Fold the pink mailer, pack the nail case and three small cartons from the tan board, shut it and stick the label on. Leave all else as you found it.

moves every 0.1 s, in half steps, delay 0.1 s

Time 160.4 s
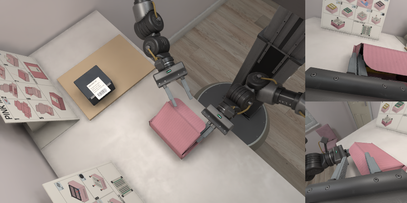C566 R512676321545536418411517459048e471620435 L522696294428530437434501576001e618658303

R498504451519446516500
R497506464514460513497e476460393 L500500500501500502512
R497520482506478509500e492482436
R498532492500492506495
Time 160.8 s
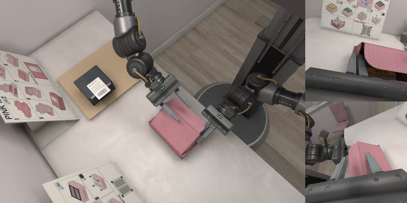C566 R511678312565549441427515433048e463611411 L522696293428530437434501575010e618659303

R500536500497500505500
R498526501 L503498503
L514494513e520504520
R499506498 L529488525e538508534
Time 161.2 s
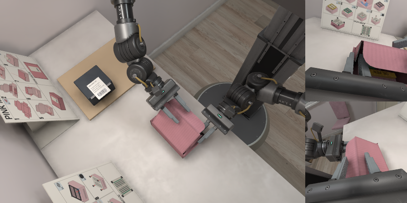C566 R511683312564549441428512432046e464613407 L522695294428529437434501576013e618659303

L546482540e554510548
L555478537e568510546
L559472505503504503500e591504517
L552462470509512510500e605496475
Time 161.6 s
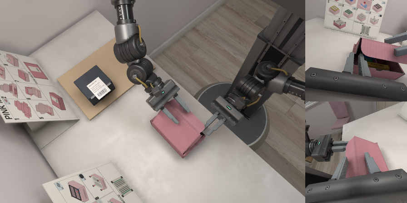C566 R511684312564550441428512432046e464613406 L531692301428530438435500576013e628660311

L517438461518524522500
L475420474530534529497
L441418487540540527500
L428436492548542516500
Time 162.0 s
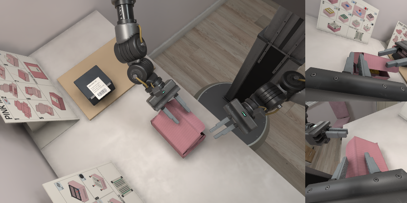C566 R511684312564550441428512432046e464613407 L532679295414527456450479584013e645658299

L423472491556542500500
L426510484560540484500
L435544480560534470500
L442566476557530458497
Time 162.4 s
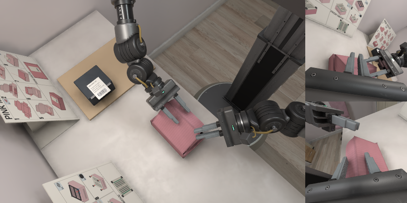C566 R511684312564550441428512432046e464613407 L517675293408538492472448581010e640648271

L448578474556530452500e398426409
L452580473553528449495e381434438
L455580477553526449500e368444468
L458574480549526450500e353448493
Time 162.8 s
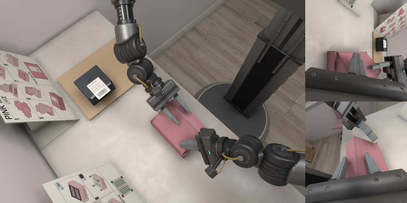C566 R511684312564550441428512432046e464613407 L507690289426561527467431564000e621635253

L467558484541522458500e360452510
L474540486531516469500e376458522
L486522493518508481500
hold
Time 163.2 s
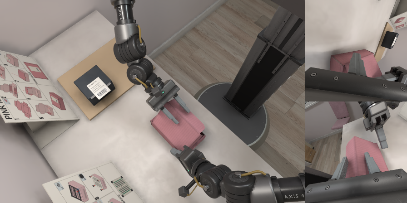C566 R511684312564550441428512432046e464613406 L500701286448566553456425550000e595626254

L502500499501500498500
L501500498500500500500
hold
hold
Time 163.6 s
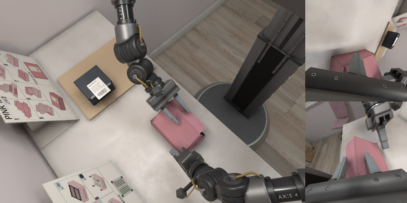C566 R511684312564550441428512432046e464613406 L500701285449567554454426549000e590624256

R500502500495504505500 L492510510500502500500
R500504500492508508500 L489520520500504500500
L486528526500506500500
R498502501495504505493 L486526524500506500500
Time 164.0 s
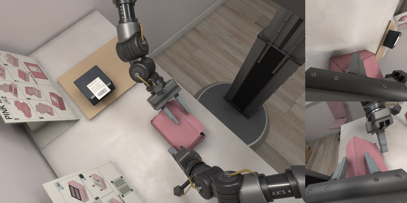C566 R511684312560550438425508434046e464614408 L499704288450567555455426550000e588625258

R498504499488502516500 L491520521
R499510498476500527487 L500512515
R502512499470500535500
R502510501470500535497 L503500503
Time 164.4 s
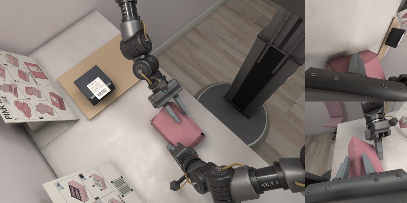C566 R511686312553550432425491435033e465615411 L498707292451567557456425550000e583626263

R501508502475500529500
R501510502479500522497
R503514503482500519500
R508516506484500519500e511516512
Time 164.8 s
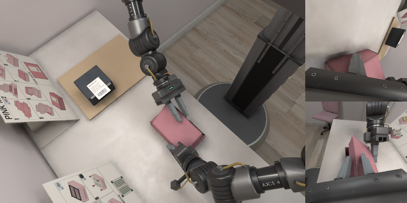C566 R511687312543547423430464439028e468620417 L498707292451567556456425551000e583626263

R508518506484500519500e511516512
R508518506484500519500e513520511
R508518506484502517497e516522512
R508514506486502516509e515518511 L500500500
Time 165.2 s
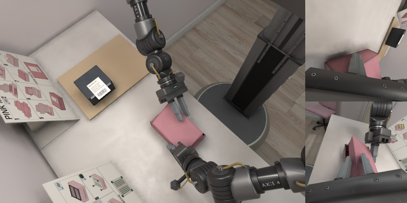C566 R513691313537543418435448444026e470624419 L498707292451567556456425550000e584626262

R508514506489500513500e515516509
R507514504492500510516
R508514508503500497500
R511512510514500484503
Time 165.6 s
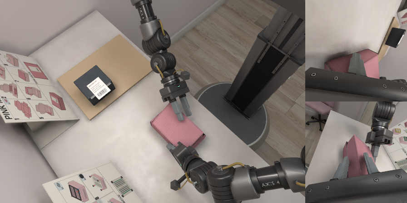C566 R514694315534541415439441447042e473626420 L498707292451567556456425550000e583626263

R511512510521500476500
R508512506519500477500
R505508503513500486500
R502504501507500494500
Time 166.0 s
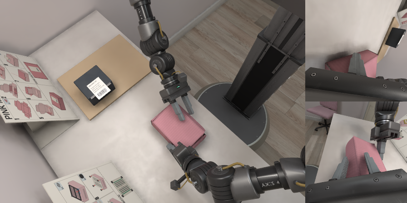C566 R516696316541545420431458441044e472626419 L498707292451567556456425550000e583626263

R500502500
hold
hold
hold
R501506502505500495500
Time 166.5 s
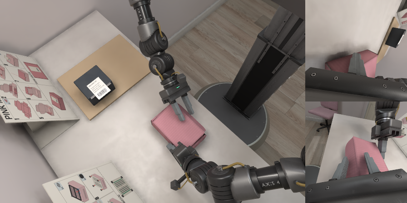C566 R516696316541546421431459440044e472625419 L498707292451567556456425550000e583626263

R502510501510500489500
R502514501
R502514501
R502514501502500499500
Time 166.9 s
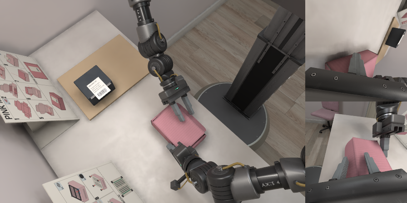C566 R516698316543547423429465439044e472625418 L498707292451567556456425550000e583626263

R502512501
R502512499
R500512500
R500512500
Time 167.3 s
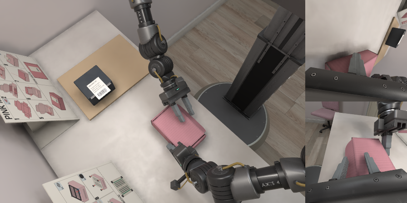C566 R516700317544547423429465439044e473627417 L498707292451567556456425550000e583626263

hold
hold
R500500500
R500500500502500499500
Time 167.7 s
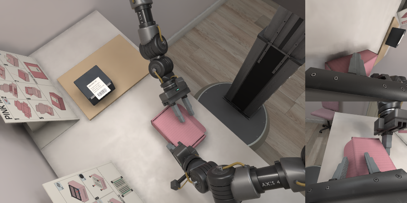C566 R516701317543546423429465439045e474627417 L498707292451567556456425551000e583626263

hold
hold
hold
hold
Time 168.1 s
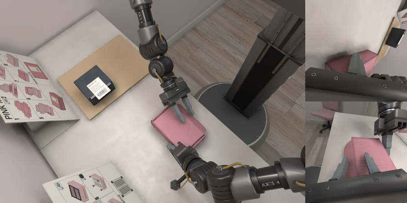C566 R516701317544547423429465439044e473627417 L498707292451567556456425550000e583626263

R500490500 L518476466498500501500
R497476505502500499497 L541454434496500499500
R486464533507500496500 L566450412492498500500
R475464564514500490492 L581464429487498499500
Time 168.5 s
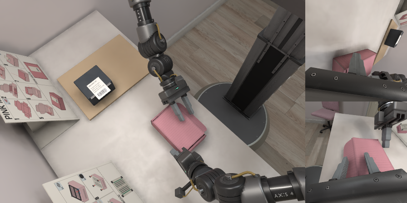C566 R516698317544547423429466438042e472626418 L502702284451568555456427552000e589624256

R466480583523500484500 L593476469483498498500
R463498582527500478494 L591480516481498497500e607500460
R463514582531500475500 L587488556481498497500e595508477
R464522577531500477500 L575494573481500497500e571512494
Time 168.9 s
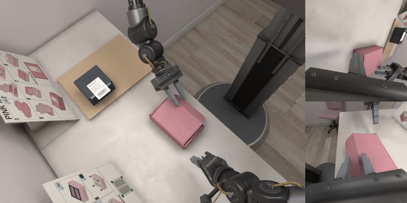C566 R510695333549553431426485435030e467617428 L520697279451575545454434560000e610623245

R472532559524500488500 L552502573485500498500e539520508
R480540536515500496500 L524506560489500499500e512518513
R492532517 L505508536
L500504515498500499500
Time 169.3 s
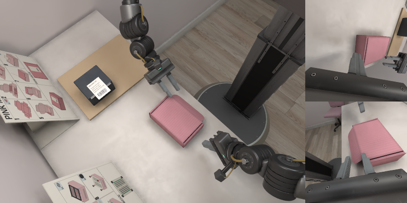C566 R505699343554557438425499434030e466614431 L529697293452580537453441566000e619626245

R500524508
hold
hold
hold
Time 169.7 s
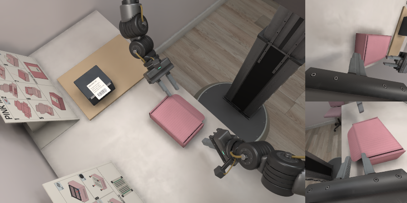C566 R504699344554557438425499434030e466614432 L529697293452580537453442566000e619627246

hold
L495502497
hold
L497502497
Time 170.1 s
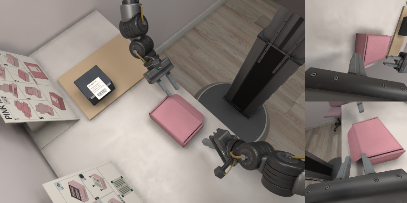C566 R504699344554557438425499434030e466614432 L529698293452580537453442566000e618627246

hold
hold
hold
R501506502
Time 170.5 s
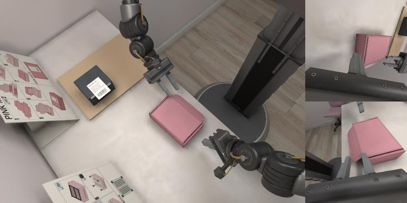C566 R504699344554557438425499434030e466614432 L529698293452580537453442566000e619627246

R500492500
R498474499
R498458494
R497454495
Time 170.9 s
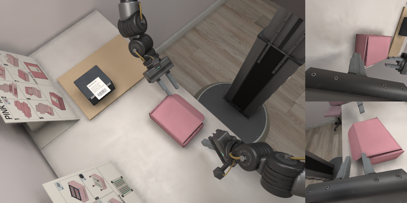C566 R504696344554558439425501434030e465612432 L529698293453580537453442566000e619627246

R498458494
R497472495 L500500500
hold
hold
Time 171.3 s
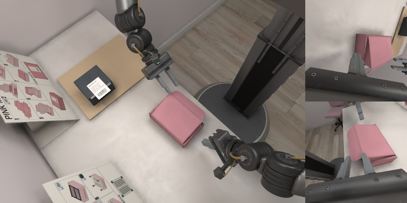C566 R504689343554559440425501434030e463608434 L529698293453580537453442566000e619627246

R500500500
hold
R508498492498498501507e495498489 L484500488
R518494475496496501500 L452500465502500499500
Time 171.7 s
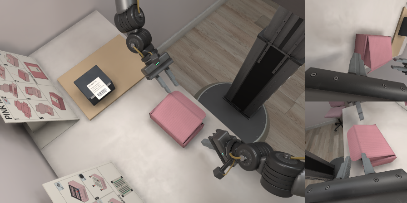C566 R503689343554559439425501434030e463608434 L529698293453580537453442566000e618627246

R524496459492496500520 L425502458509498502500
R524504450487494499500 L414506471520496505500
R524510448484494500513 L417514497528494505500
R524512450484492502500 L421518521533494506500
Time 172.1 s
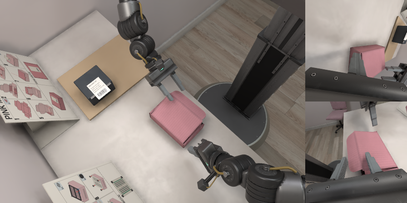C566 R508689335556555438427496431057e463610429 L514698287451576543453435560000e609626247

R522510457486494502503 L426526540528494505500
R516510467 L432536555
R509512479493500504496 L447538559504498501500
R501514487488500509500 L467530554
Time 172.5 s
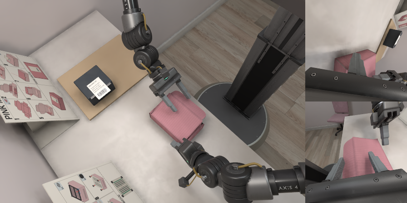C566 R512692326557550435430489430066e466616421 L499705297448567553453425547000e591631261

R499512496483500515493 L488518534
R499506496482500519500 L498506515
R499500496482500519496
R496494493485500514500
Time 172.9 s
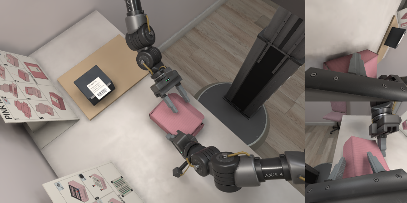C566 R511693325553549430432475431055e467618422 L497707301447567553453426547000e589632264

R492492494490500509495
R492490494495500505500
R492488494497500503496 L501500502
R494486493
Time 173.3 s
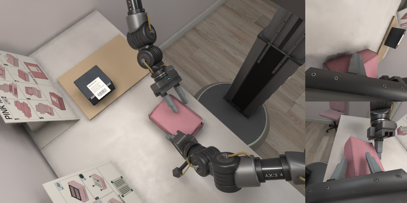C566 R510692324550548428434467433047e467618424 L497707301447567552453426547000e589632264

R494488493498500501494
R494488493499502502500
R494492493495502505493
R497496495492500508500
